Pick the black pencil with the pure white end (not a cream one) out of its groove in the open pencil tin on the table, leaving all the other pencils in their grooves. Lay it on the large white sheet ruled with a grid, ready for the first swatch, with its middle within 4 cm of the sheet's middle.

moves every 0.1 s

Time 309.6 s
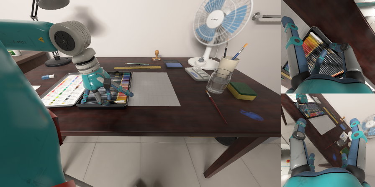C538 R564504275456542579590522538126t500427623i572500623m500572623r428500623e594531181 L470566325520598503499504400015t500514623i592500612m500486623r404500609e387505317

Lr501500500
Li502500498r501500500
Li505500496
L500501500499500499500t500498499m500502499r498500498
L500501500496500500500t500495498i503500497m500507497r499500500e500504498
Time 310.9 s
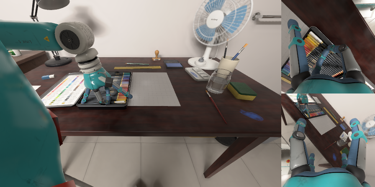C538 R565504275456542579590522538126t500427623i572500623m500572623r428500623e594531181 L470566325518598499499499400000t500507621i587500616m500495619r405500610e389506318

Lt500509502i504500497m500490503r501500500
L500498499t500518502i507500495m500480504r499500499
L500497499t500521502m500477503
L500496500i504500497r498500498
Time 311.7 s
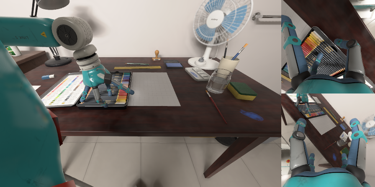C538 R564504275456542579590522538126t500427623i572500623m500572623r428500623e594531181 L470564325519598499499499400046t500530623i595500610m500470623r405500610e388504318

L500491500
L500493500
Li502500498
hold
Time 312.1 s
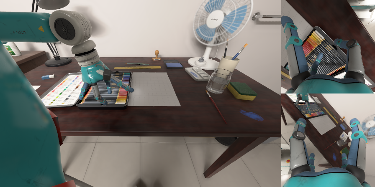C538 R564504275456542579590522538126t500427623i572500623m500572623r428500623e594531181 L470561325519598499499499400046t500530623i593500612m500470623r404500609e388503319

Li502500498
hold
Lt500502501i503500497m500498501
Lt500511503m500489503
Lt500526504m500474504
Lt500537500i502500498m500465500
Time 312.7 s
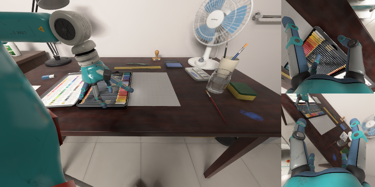C538 R565504275456542579590522538126t500427623i572500623m500572623r428500623e594531181 L470561325519598499499499400080t500547627i592500612m500454627r404500609e388503319

Lt500531497i504500496m500467497
hold
Lt500508497
Lt500503499
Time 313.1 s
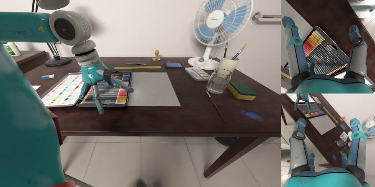C538 R565504275456542579590522538126t500427623i572500623m500572623r428500623e594531181 L470561325519598499499499400126t500572623i592500612m500428624r404500609e388503319

hold
Lt500491500m500507499
L500499499500500501500t500487500m500512500
L500500499
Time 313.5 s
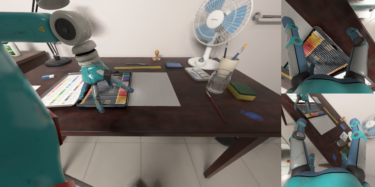C538 R565504275456542579590522538126t500427623i572500623m500572623r428500623e594531181 L470561325518598499499499400113t500563624i592500612m500436624r404500609e388503319

L500500500500500501500t500492499m500511499
L499501500500500502500t500494500m500511500
Lt500494500m500511500
L500500500500500501500t500494500m500512500
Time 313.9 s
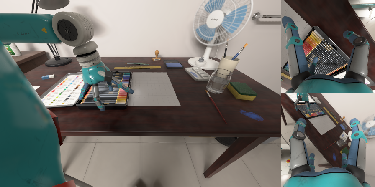C538 R565504275456542579590522538126t500427623i572500623m500572623r428500623e594531181 L470562325516599499499499400093t500555623i592500612m500449623r404500609e389504320

L500500500500500501500t500494500m500511499
L500501499500500502500t500493500m500512495
L500501499t500493500m500512491
L500500500500500501500t500492499m500513489
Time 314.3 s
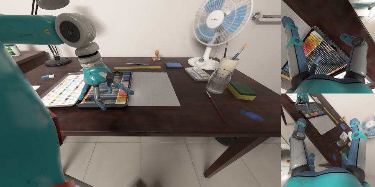C538 R564504275456542579590522538126t500427623i572500623m500572623r428500623e594531181 L470562325514599499499499400072t500548623i592500612m500462619r404500609e390504321

L500500500500500502500t500492497m500511492
L500501500t500491494m500511496
L500501500500500501500t500489491m500510498
L499500499500500501500t500488491m500513500
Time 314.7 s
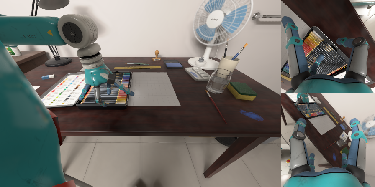C538 R564504275456542579590522538126t500427623i572500623m500572623r428500623e594531181 L470563325512599499499499400044t500534616i592500612m500477611r404500609e392505321

L499500499500500502500t500490494m500505500
L500500500t500493497m500505500
L501500500501500501500t500494499m500504500
L500501500501500501500t500495500
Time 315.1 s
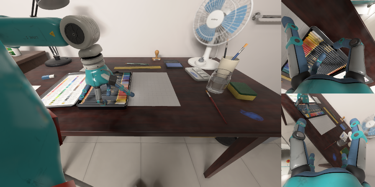C538 R565504275456542579590522538126t500427623i572500623m500572623r428500623e594531181 L470564325510600499499499400029t500525611i592500612m500483611r404500609e393506322

L500501499500500502500t500495500m500502500
Lt500494500
L500500500500500501500t500495500
L500500500500500501500t500495500
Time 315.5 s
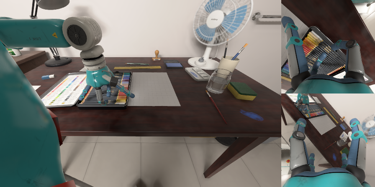C538 R564504275456542579590522538126t500427623i572500623m500572623r428500623e594531181 L470564325508600499499499400021t500518612i593500612m500484612r404500609e394507322

Lt500499499i503500497m500503498
Lt500498500i504500497m500500499
Lt500499500i502500498
Lm500499501
L499501500i503500497
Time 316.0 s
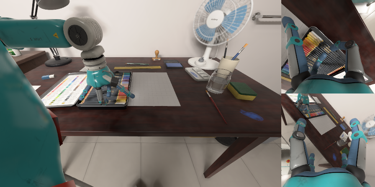C538 R565504275456542579590522538126t500427623i572500623m500572623r428500623e594531181 L470565325507600499499499400018t500516611i592500612m500485611r404500609e394507323

L499505500500500499500i503500497
L499507499i506500495
L500505499
L500504500i503500497
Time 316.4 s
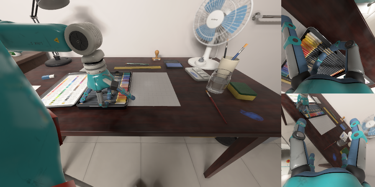C538 R565504275456542579590522538126t500427623i572500623m500572623r428500623e594531181 L470567325508600499499499400018t500516611i595500610m500485611r404500609e394508322

L500502500i502500498
L500501499
L500501499i503500497
hold
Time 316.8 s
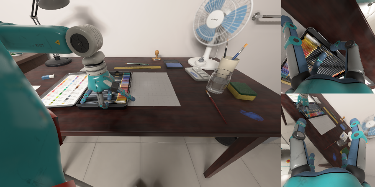C538 R565504275456542579590522538126t500427623i572500623m500572623r428500623e594531181 L470569325508600499499499400018t500516611i594500610m500485611r404500608e394509321

L500500500
Li502500498
hold
hold
Lt500495500m500505500
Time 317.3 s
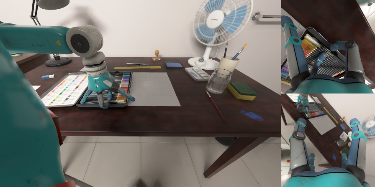C538 R564504275456542579590522538126t500427623i572500623m500572623r428500623e594531181 L470569325508600499499499400018t500516611i594500611m500485611r403500608e394509321

L499499500
L499499500500500499500t500495500m500506500
Lt500495500m500506500
L500499500t500495500m500506500
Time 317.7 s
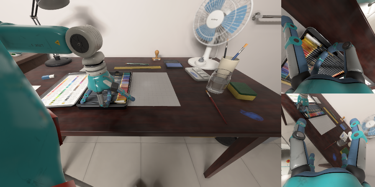C538 R564504275456542579590522538126t500427623i572500623m500572623r428500623e594531181 L470569325508600499499499400004t500509611i594500611m500491612r403500608e394508321

Lt500495500m500506500
Lm500503499
Lt500497497i502500498m500505496r502500502
Lt500496495i499500501m500507493r505500504
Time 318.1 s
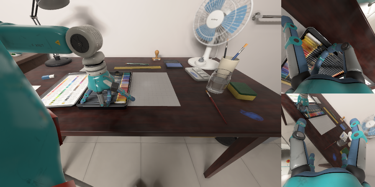C538 R565504275456542579590522538126t500427623i572500623m500572623r428500623e594531181 L470569325508600499499499400002t500507613i594500611m500492613r403500608e394508321

Li497500503
Lt500496496i496500503r505500504
Li496500503m500506495r505500504
Li496500503r505500504
Li495500503
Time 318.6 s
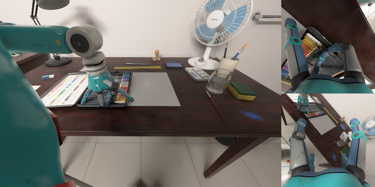C538 R565504275456542579590522538126t500427623i572500623m500572623r428500623e594531181 L470569325508600499499499400002t500508611i589500615m500492612r405500609e394508321

hold
L500498500
L500496500t500496497i496500502r505500504
L500493500
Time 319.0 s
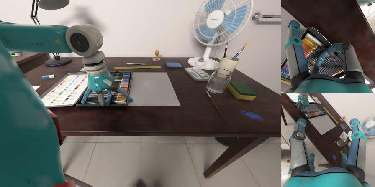C538 R565504275456542579590522538126t500427623i572500623m500572623r428500623e594531181 L470568325508600499499499400002t500508611i584500618m500492612r407500611e394508321

L500491499i495500502r505500504
L500490500r505500504
L499490500i498500501r506500504
L499489500
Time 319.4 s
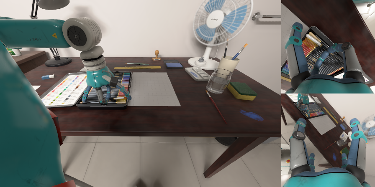C538 R565504275456542579590522538126t500427623i572500623m500572623r428500623e594531181 L470564325509600499499499400002t500508611i579500620m500492612r412500615e393506322

L500488499r506500504e500498501
L500487500r506500503
L500488500
L500491500r504500502
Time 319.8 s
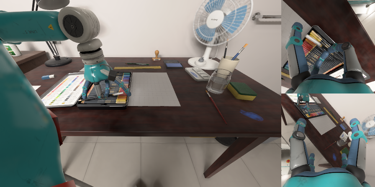C538 R564504275456542579590522538126t500427623i572500623m500572623r428500623e594531181 L470560325509600499499499400002t500508611i579500620m500492612r419500619e393504323

hold
hold
hold
L512497509500500501500
